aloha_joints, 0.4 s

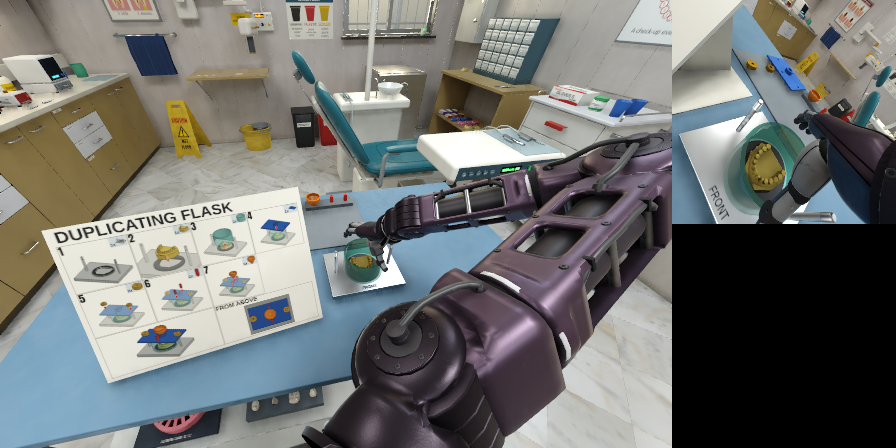R joints 57 125 -91 131 49 -28 57, 255 -455 70, 0 2 -100, 93 -36 0, 81, tips 13 -31 88, 17 111 89, 3 111 91, -11 111 88, -25 102 74. Torso joints 620. Base. Head -57 41. Camera 95 -74 529, 41 -63 -66, -84 -54 0
[0.987, 2.179, -1.580, 2.285, 0.858, -0.480, 1.000, 1.00, 0.013, -0.031, 0.088, 0.017, 0.111, 0.089, 0.003, 0.111, 0.091, -0.011, 0.111, 0.088, -0.025, 0.102, 0.074, 0.620, 0.000, 0.000, 0.000, -0.999, 0.720]

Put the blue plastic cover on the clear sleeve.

[0.924, 2.214, -1.490, 2.297, 0.951, -0.470, 0.956, 1.00, 0.013, -0.032, 0.088, 0.017, 0.110, 0.089, 0.003, 0.111, 0.091, -0.011, 0.111, 0.088, -0.026, 0.105, 0.070, 0.620, 0.000, 0.000, 0.000, -0.999, 0.720]
